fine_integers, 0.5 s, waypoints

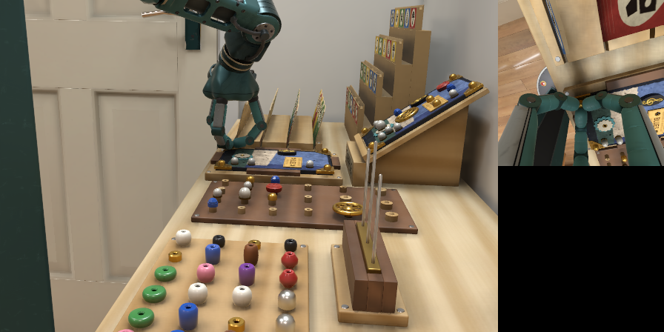R 277 91 14, 0 0 -100, 22 -98 0, 6, tips 0 -12 136, 10 6 136, -9 5 136. Base. Camera -111 -777 248, 42 86 -27, 90 -44 2
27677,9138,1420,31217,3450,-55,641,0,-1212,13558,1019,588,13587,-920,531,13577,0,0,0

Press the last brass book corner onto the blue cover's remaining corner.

27487,9060,-92,31213,3447,-59,431,0,496,12239,-1073,-807,11457,1172,-864,11356,3,0,-1
